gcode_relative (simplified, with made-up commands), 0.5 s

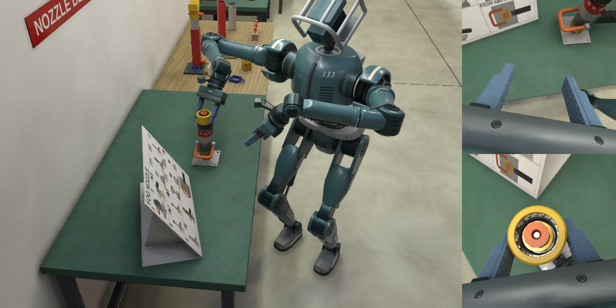R 461 -279 202, 62 8 -78, 13 -99 0, 58. L 519 4 261, 16 -63 -76, -97 -25 0, 62. Base. Camera 1524 752 1114, -62 -52 -59, -64 77 -1

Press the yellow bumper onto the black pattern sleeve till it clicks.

T1 G91 G1 X0.3 Y0.0 Z-13.0 A0.0 B0.0 C0.0 S48.0
